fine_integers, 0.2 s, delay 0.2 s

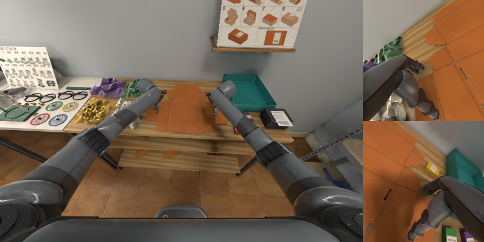R 704 -228 833, -14 3 -99, 96 -25 -15, 96, tips 17 -13 122, 29 106 123, 6 107 125, -18 107 121. L 728 173 834, -15 -3 -99, -98 -16 15, 96, tips 17 13 122, 29 -106 123, 6 -107 125, -18 -107 121. Base. Head 0 50. Camera 127 0 1398, 64 0 -77, 0 -100 0
70358,-22754,83310,-24001,-18461,1448,9600,1694,-1277,12192,2906,10600,12348,560,10704,12460,-1798,10688,12105,72783,17287,83379,23040,-19565,-1427,9600,1685,1271,12193,2906,-10601,12348,560,-10693,12458,-1799,-10699,12100,0,0,0,10,8738

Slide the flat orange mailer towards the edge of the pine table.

70291,-22841,81994,-24000,-18465,1432,9600,1682,-1267,12195,2905,10593,12351,560,10697,12462,-1797,10676,12109,72688,17053,81943,23036,-19571,-1412,9600,1684,1262,12196,2906,-10597,12349,560,-10689,12459,-1799,-10703,12099,0,0,0,16,8737
